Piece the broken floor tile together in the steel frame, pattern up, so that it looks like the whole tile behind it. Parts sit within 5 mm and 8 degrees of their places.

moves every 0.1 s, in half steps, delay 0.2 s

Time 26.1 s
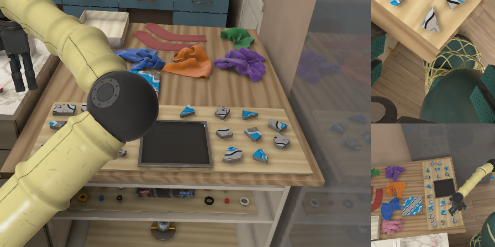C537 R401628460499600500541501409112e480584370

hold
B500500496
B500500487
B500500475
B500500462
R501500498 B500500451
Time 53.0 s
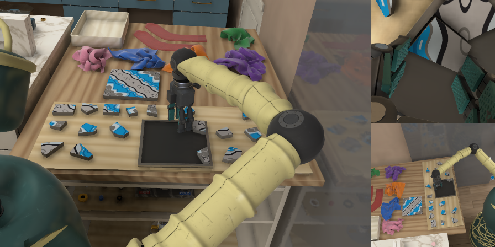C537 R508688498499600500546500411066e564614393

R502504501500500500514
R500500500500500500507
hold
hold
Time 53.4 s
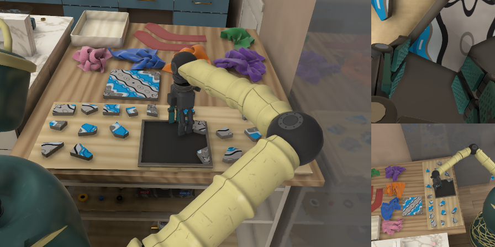C537 R509691499499600500546500411067e565615394

R500496500
R500484500
R497470501500502500500
R489462510500508500500
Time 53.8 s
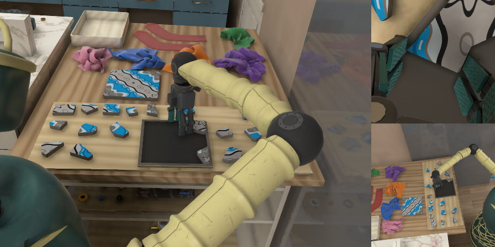C537 R509690499499600500546500411073e565615394

R476464522500516500497
R460474539500530500500
R444484553500542500500
R430492569501550498500
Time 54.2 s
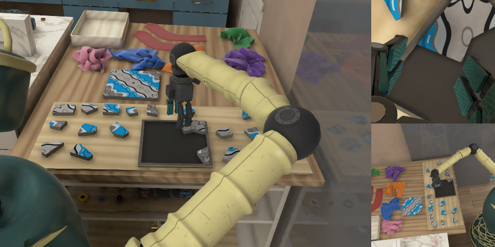C537 R506683501498600500540500408070e562612396

R423498574501556498500
R427508567500552500500
R441516556502544501500
R459522540502532501500
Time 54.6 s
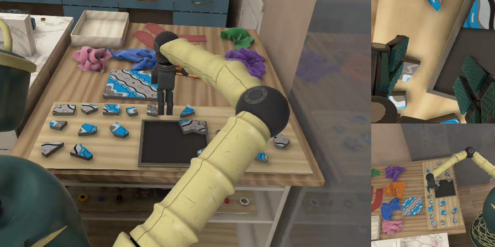C537 R492681516499600500504500400070e546609409

R476522524502518501500
R489514510502508501500
R496504503
hold
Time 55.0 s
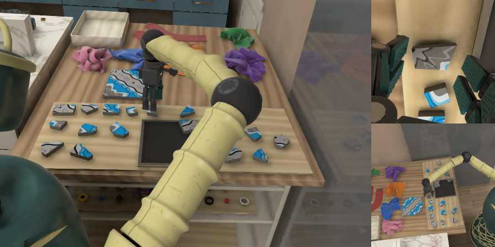C537 R482685525499600500479499402070e536611418

hold
R502514501
R502526501
R500526500e498504504
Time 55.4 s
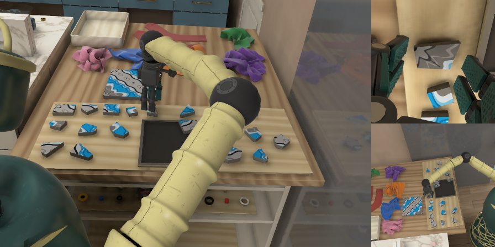C537 R482686525498600500478500403070e535611419

R498518499
R498508499
R500504500500500500478
hold
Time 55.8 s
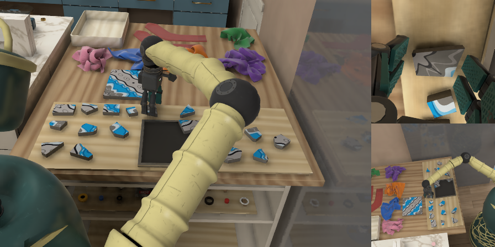C537 R482691525498600500478500403070e535612419

hold
hold
R500496500
R500480500
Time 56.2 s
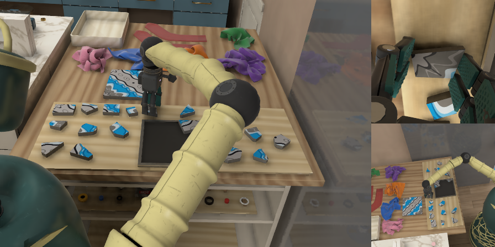C537 R482691525498600500478500403057e535612420

R500462500501498498500
R501458494501490498500
R501464487500480500500
R503478479500464500500
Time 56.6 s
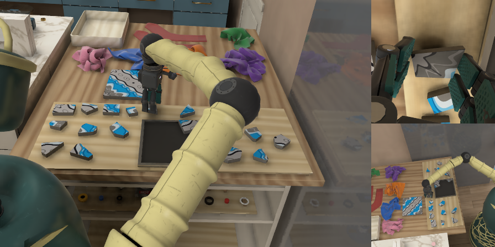C537 R482687526499600501478500402057e535611419

R503492470498450499500
R502500463498438499500
R503500460498430499500
R504498458499426502500
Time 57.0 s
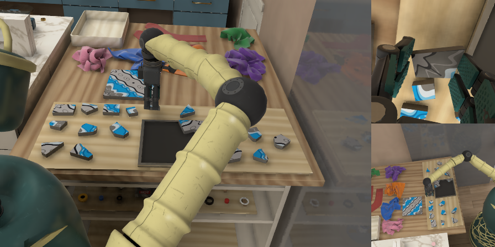C537 R482682521499600500505500400057e539609416

R504498458499426502500
R504500458498426499500
R503498460498428499500
R502500463498436499500
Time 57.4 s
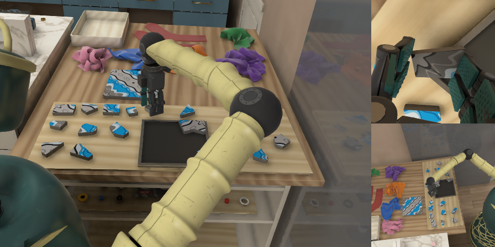C537 R483682512499600500557501418057e547613411

R504502469500446500500
R501512478500462500500
R501518487498478499500
R500512496498490499500
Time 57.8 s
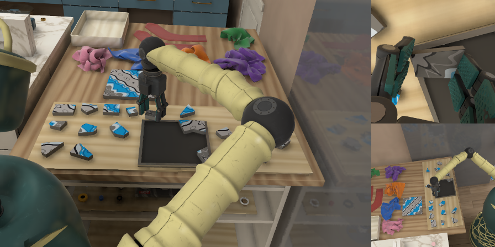C537 R484682504500600500589500455057e554616407

hold
hold
R498500499
hold
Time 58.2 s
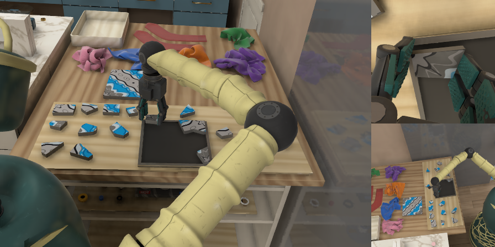C537 R484685502500600499594500465057e555617406

hold
R498502499
R498506499
R498512499
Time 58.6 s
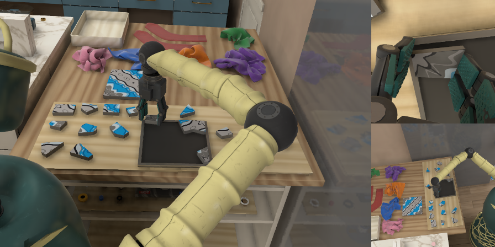C537 R484685502500600499593500465057e555617406

R500516500
R498518504
R497518505
R498512504
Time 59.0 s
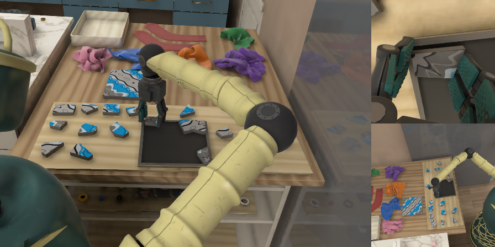C537 R484687502500600499593500465057e555619407

R500506500500500500515
R500502500502500501507
hold
R500498500500500500500
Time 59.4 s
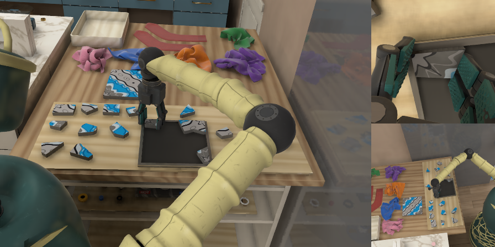C537 R483690502500600499594500465057e555620408

R500496500
R500484500
R496470498
R483464499
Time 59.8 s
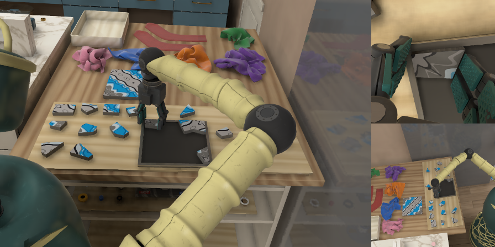C537 R483690502499600499594500465064e555620407

R464466496500500500495
R437474493
R415484489
R392492485500498500500
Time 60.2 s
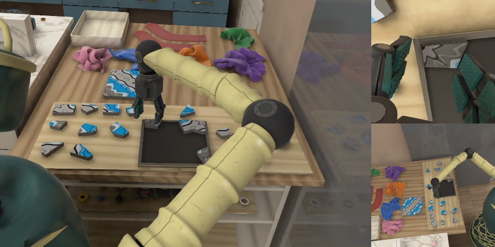C537 R479683502499600499594500465061e553616408

R380498483
R375500483
R377500484
R378500482e424484539
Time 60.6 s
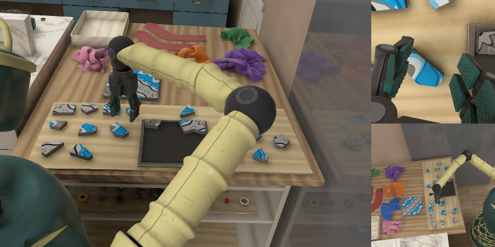C537 R457681499499600499594500465059e542613415

R376500482499498502500e420484540
R373500483
R379502485
R394508486
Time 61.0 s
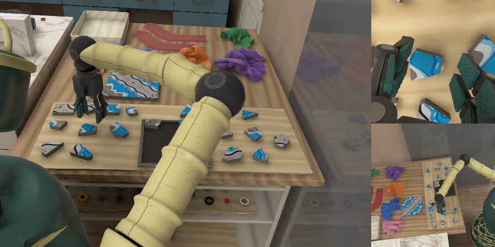C537 R429681495500600499594500466059e525609424

R411512487
R436518490502498501500
R461520493
R484514497
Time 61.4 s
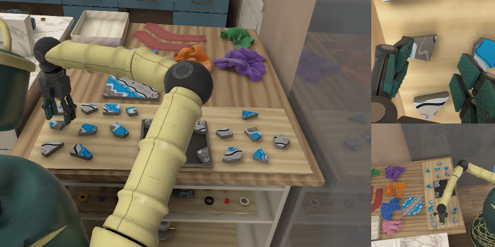C537 R405682492500600499594500466059e507609432

R496504500499500502500
R500500500
hold
R501502498
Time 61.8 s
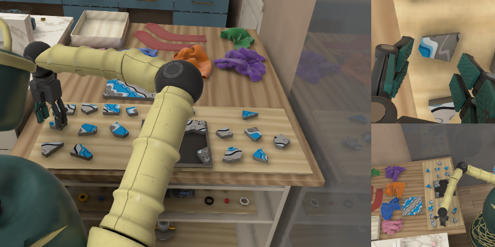C537 R400685492499600499594500467059e503610434

R501514498
R501524498
R500524500
R500518500
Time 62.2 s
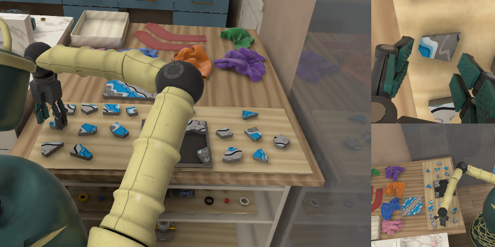C537 R400686491499600499594501467059e504611434

R500510500
R500502500500500500479
hold
hold
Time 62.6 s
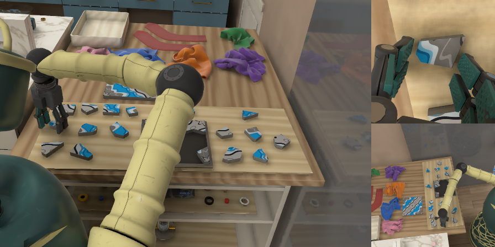C537 R400690491499600499594501467059e504613435

hold
R500498500
R500480500
R503462499
